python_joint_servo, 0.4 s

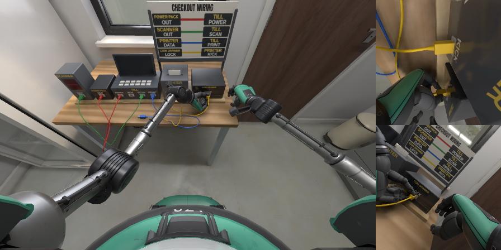R joints 23 52 -35 111 6 -37 51, 576 -213 879, 49 9 -87, 85 15 50, 31, tips 15 24 125, 21 69 125, 4 70 125, -12 70 121, -28 71 109. L joints 39 -2 -30 69 41 -57 152, 626 -103 854, 59 -81 -8, 13 0 99, 0, tips 14 -39 123, 16 -61 126, 7 -45 63, -10 -43 56, -22 -41 51. Torso joints 261. Base. Head 0 49. Camera 123 0 1304, 58 0 -82, 0 -100 0
right.servo_j([0.396, 0.914, -0.603, 1.945, 0.107, -0.642, 0.893])
right.gripper.move(0.031)
right.move_thumb(0.015, 0.024, 0.125)
right.move_index(0.021, 0.069, 0.125)
right.move_middle(0.004, 0.070, 0.125)
right.move_ring(-0.012, 0.070, 0.121)
right.move_little(-0.028, 0.071, 0.109)
left.servo_j([0.685, -0.027, -0.525, 1.210, 0.724, -0.997, 2.660])
left.gripper.move(0.000)
left.move_thumb(0.014, -0.039, 0.123)
left.move_index(0.016, -0.061, 0.126)
left.move_middle(0.007, -0.045, 0.063)
left.move_ring(-0.010, -0.043, 0.056)
left.move_little(-0.022, -0.041, 0.051)
torso.move(0.261)
base.move(0.000, 0.000, 0.000)
head.move(-0.001, 0.849)

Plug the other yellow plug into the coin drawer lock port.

right.servo_j([0.396, 0.914, -0.603, 1.947, 0.105, -0.644, 0.893])
right.move_index(0.021, 0.070, 0.125)
right.move_ring(-0.012, 0.069, 0.121)
right.move_little(-0.028, 0.072, 0.109)
left.servo_j([0.672, -0.020, -0.525, 1.232, 0.722, -1.002, 2.665])
left.move_thumb(0.015, -0.037, 0.122)
left.move_index(0.016, -0.057, 0.123)
left.move_middle(0.007, -0.044, 0.071)
left.move_ring(-0.010, -0.042, 0.060)
left.move_little(-0.021, -0.040, 0.054)
head.move(-0.003, 0.848)
